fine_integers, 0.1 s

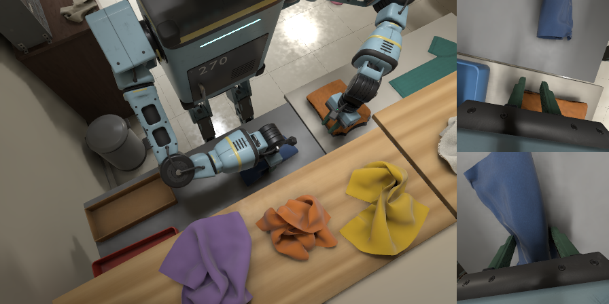R 325 17 25, 1 -1 -100, 100 0 1, 68. L 343 263 107, -1 -26 -97, -100 1 1, 28. Base. Camera 610 -234 1045, -35 13 -93, 47 88 -6
32537,1733,2521,22200,22091,41,6806,34315,26326,10697,20693,-20825,2651,2819,0,0,0

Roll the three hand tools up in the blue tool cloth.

32538,1733,4321,22202,22095,33,6806,34315,26326,10696,20694,-20824,2651,2819,11,0,0
